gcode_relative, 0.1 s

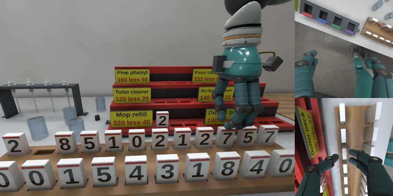R 375 -292 83, -5 1 -100, -95 30 5, 24, tips 0 -21 146, 12 20 147, -12 20 147. L 361 320 295, 1 0 -100, 0 -100 0, 126, tips 0 75 145, 12 -74 147, -12 -74 147. Base. Head -21 18. Camera 195 -34 215, 89 -34 -31, -36 -93 0

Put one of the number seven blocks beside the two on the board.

T1 G91 G1 X-0.8 Y0.0 Z-3.8 A-0.1 B-0.2 C0.0 S21.7
T1 M100 (thumb) 0.0 3.3 0.1
T1 M100 (index) 0.0 -2.6 0.0
T1 M100 (middle) 0.0 -2.6 0.0
